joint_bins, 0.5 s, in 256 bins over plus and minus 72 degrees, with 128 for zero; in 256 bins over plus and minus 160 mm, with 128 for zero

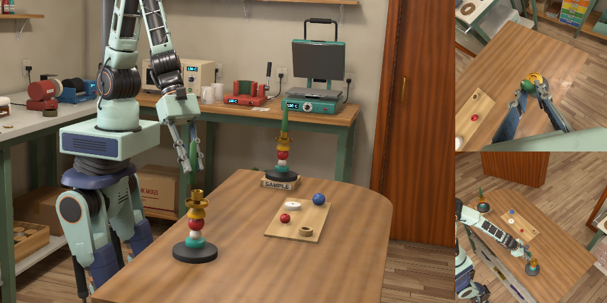R joints 26 10 -13 133 34 5 148, 413 -304 228, 43 -34 -84, -63 -77 -1, 20. Torso joints 438. Base. Camera 978 -1677 624, -32 92 -24, 94 33 4

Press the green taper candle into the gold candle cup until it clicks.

130 136 128 117 129 132 126 0 128 128 128 128
